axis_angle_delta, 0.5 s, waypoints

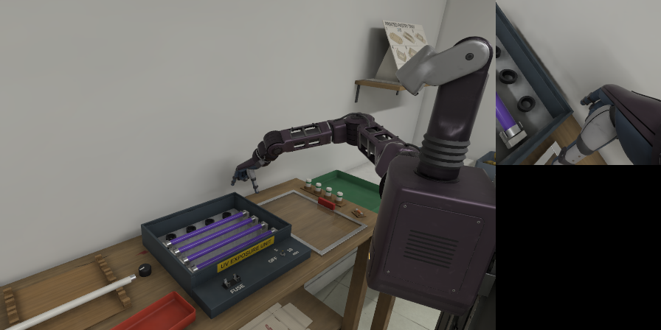R 544 -340 101, 0 -1 -100, 99 -14 0, 61, tips 13 -10 103, 13 89 104, 5 37 62, -8 34 55, -18 33 50. Base. Camera 149 582 591, 36 -85 -38, -91 -40 4

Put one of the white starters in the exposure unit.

position: -3.9 -6.1 0.0; gripper: 3.9; thumb: 0.0 1.6 0.1; index: 0.0 -1.8 0.1; middle: 0.0 0.0 0.1; ring: 0.0 0.0 0.0; little: 0.0 0.0 -0.1
base: 0.0 -0.1 0.0
